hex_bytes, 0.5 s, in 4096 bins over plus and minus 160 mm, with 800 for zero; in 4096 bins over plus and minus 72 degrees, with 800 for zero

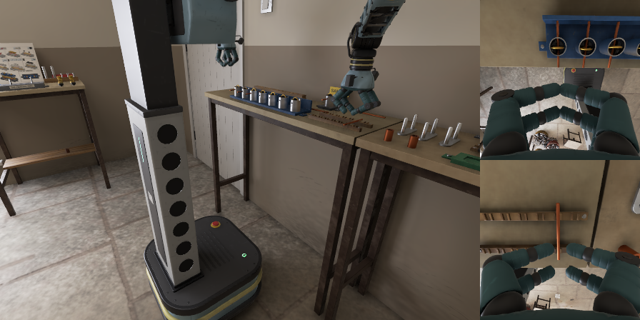R 338 205 740, -1 100 0, 57 0 -82, 14, tips 19 -15 109, 19 15 109, -19 16 109, -19 -15 109. L -60 103 1202, 0 100 0, 57 0 -82, 0, tips 19 6 108, 19 -7 109, -19 -7 108, -19 6 108. Base. Camera 1063, -1 43 90, 100 1 0

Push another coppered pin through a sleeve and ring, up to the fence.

7FF7FB82A803803802DFA800800800800800800800800800800800800800800800800800800FFF800800800800800800800800800800800800800800800
